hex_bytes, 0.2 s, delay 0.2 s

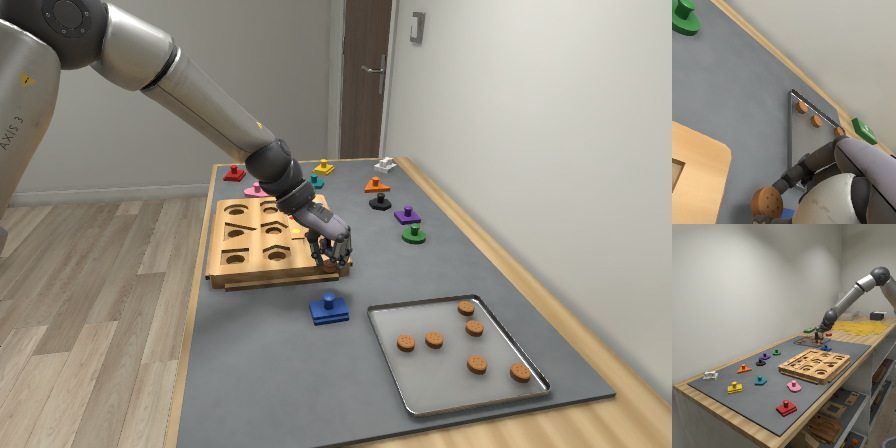R 2 383 561, 1 100 0, 96 -1 -29, 12, tips 13 22 104, 13 56 105, 6 37 54, -8 35 49. Base. Camera 1250, 2 48 88, 100 -3 0

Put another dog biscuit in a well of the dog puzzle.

8876577FD80E7FA801FFF800800800800800800800800800800800800800800800
